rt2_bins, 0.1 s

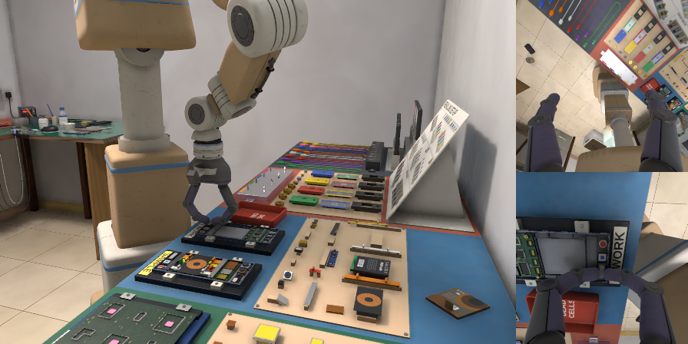R 81 -273 817, 0 0 -100, -72 69 0, 5, tips 0 -11 130, 0 10 130. L 397 99 1287, 0 0 -100, 0 -100 0, 126, tips 0 75 146, 0 -74 147. Base. Camera -168 -1044 1145, 41 88 -26, 91 -42 0

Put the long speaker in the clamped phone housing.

0 128 128 128 128 128 128 252 128 127 129 128 130 129 128 128 128 128 128 128 0 128 128 128 128 128 128 128 128 128
